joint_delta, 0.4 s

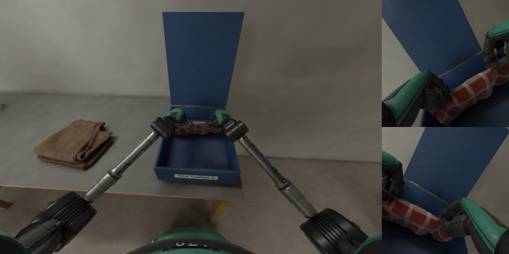R joints 21 25 -31 106 -4 -55 49, 576 -117 133, 42 14 -90, 91 -8 42, 0, tips 17 49 121, 29 56 125, 5 58 126, -12 50 119, -27 53 109. L joints 29 20 -40 99 0 -51 46, 585 37 129, 39 -21 -90, -91 8 -41, 0, tips 18 -42 123, 22 -57 126, 4 -54 124, -12 -47 120, -28 -51 109. Torso joints 319. Base. Head 0 42. Camera 107 0 578, 71 0 -71, 0 -100 0

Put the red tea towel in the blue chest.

R447511492520445533539500t504527483i491481491m500488494r500500500l500500500 L441513502524447537527500t503467481i497524489m501509496r500500499l500500500 E499500
